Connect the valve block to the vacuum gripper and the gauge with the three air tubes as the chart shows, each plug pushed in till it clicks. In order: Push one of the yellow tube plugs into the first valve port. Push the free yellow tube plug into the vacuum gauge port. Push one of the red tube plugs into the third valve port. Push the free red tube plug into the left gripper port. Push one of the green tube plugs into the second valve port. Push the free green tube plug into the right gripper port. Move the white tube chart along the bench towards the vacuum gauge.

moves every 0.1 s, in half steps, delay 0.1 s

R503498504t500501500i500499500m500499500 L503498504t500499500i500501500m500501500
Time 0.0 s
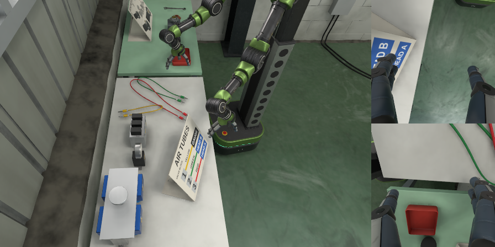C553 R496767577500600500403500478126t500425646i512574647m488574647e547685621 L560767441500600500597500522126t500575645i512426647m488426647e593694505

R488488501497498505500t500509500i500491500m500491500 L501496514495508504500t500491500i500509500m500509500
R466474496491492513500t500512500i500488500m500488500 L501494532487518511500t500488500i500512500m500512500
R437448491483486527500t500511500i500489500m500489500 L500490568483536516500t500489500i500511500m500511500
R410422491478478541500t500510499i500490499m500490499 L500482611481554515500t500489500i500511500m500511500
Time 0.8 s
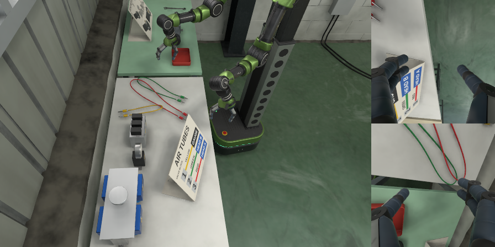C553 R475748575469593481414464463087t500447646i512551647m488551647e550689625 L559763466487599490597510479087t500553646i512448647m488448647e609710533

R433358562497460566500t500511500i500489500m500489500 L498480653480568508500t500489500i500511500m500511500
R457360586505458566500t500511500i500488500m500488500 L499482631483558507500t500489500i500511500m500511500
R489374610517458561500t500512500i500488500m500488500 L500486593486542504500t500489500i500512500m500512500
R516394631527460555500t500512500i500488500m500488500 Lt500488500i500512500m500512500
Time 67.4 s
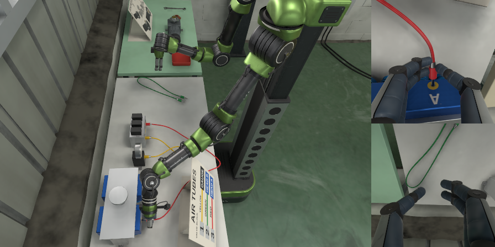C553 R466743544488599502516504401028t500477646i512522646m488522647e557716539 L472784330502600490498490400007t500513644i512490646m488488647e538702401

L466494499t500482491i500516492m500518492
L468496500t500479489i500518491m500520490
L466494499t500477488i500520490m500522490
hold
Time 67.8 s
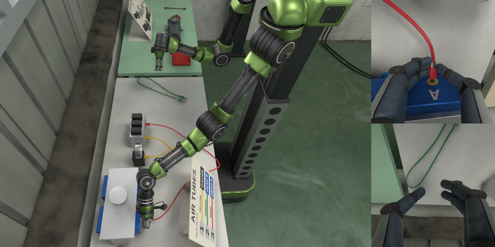C553 R466743544487599502517504401028t500477646i512522646m488522647e557716539 L469784330503600491499491400007t500513644i512490646m488487647e533699399

Lm500522489
L493496502
L503496503
L508496503
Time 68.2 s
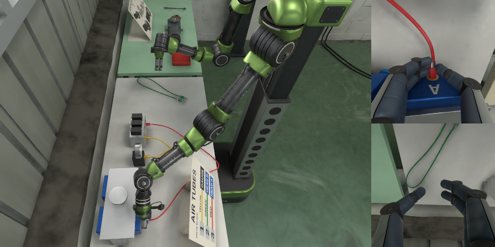C553 R466743544488599502516504401028t500477646i512522646m488522647e556716539 L467784330503600490498490400007t500512644i512490646m488487647e531697398

L509496503
hold
Lt500479489i500518491m500520490
Lt500484493i500514494m500516493
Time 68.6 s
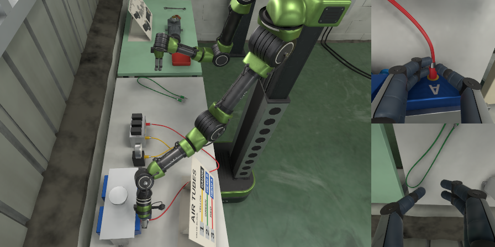C553 R466743544488599502516504401028t500477646i512522646m488522647e557716539 L467784330501600490498490400007t500512644i512490646m488488647e533699399

Lt500483492i500515493m500517492
Lt500480490i500517492m500519491
Lt500478489i500519491m500521490
L503496503t500477487i500520490m500522489
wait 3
R501508522499502497500 Lt500479489i500519491m500520490
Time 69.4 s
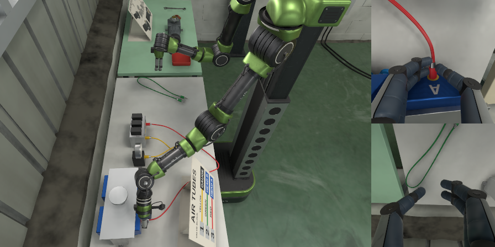C553 R466743544488599502516504401028t500477646i512522646m488522647e557716539 L467784330501600490498490400007t500512643i512490646m488488647e533699399

R500520544499504496500 L508492503t500489494i500509495m500511494
R496536575498506493500 L516472510500498500500t500503500i500496499m500498498
R494546597497508490500 L528452524500494500500t500510502i500489501m500491500
R493552614496510488500 L534444567501478503500t500512503i500486502m500489501
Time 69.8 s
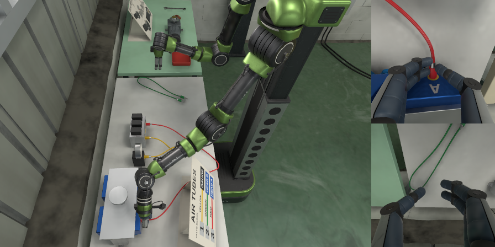C553 R465747551491600502514503401028t500477646i512522646m488522647e556716540 L468782330501600490499490400006t500512643i512490645m488488645e534700400

R494554616496512486500 L536454612501460504500t500509502i500490501m500491501
R494548604498510489500 L533474646500446506500i500496500m500497500
R495540583499508491500 L528490660500438506500
R497524552 L527498663501436504500
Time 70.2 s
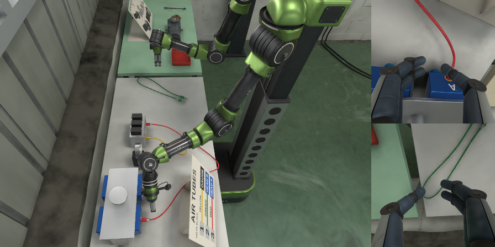C553 R464755568498600500509500400028t500477646i512522646m488522647e552715543 L473775345500600491517491402027t500523645i512479646m488478646e544708411

L527502663501434504500
L527504663501436504500
L529504664501438509500
L530504667503448522500
